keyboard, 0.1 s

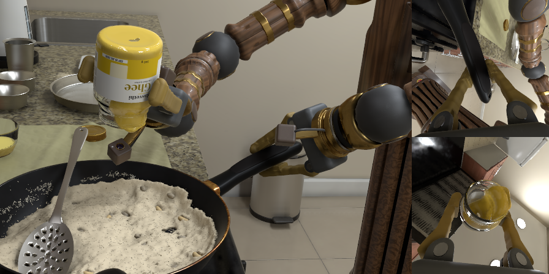R -81 177 617, -23 -45 -86, 93 15 -33, 73. L 112 328 781, -59 57 57, -42 -82 38, 18. Camera 415, 2 36 93, 100 -7 0

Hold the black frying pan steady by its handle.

R> x10 L> x18
